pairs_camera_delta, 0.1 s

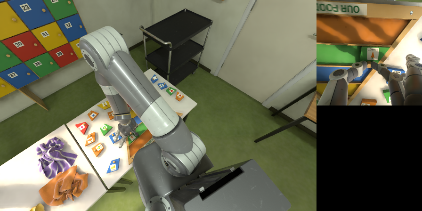R -196 192 939, -2 54 84, -73 57 -38, 8, tips 0 -18 175, 30 107 171, 0 13 178, -30 107 171. Base. Camera 945, 0 -53 -85

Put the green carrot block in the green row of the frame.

position x=+0 y=+0 z=+0 grip=+3 thumb thumb_x=+0 thumb_y=-2 thumb_z=+0 index index_x=+0 index_y=+0 index_z=+1 middle middle_x=+0 middle_y=+2 middle_z=+0 ring ring_x=+0 ring_y=+0 ring_z=+1 | base forward=+0 left=+0 turn_left=+0.0
